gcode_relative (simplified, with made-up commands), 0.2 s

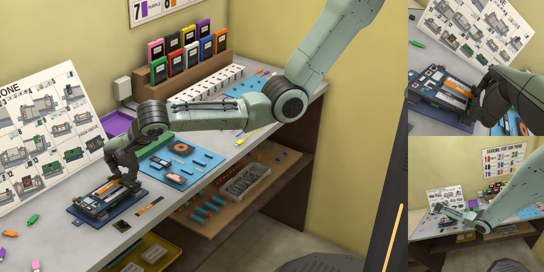R 537 444 44, -1 -3 -100, 99 -16 0, 0, tips 22 42 129, 24 68 131, 8 53 76, -14 51 68. Camera -282 1248 874, 48 -70 -52, -82 -57 1

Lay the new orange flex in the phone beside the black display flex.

G91 G1 X-0.6 Y3.6 Z-3.4 A0.1 B-0.1 C0.3 S0.0
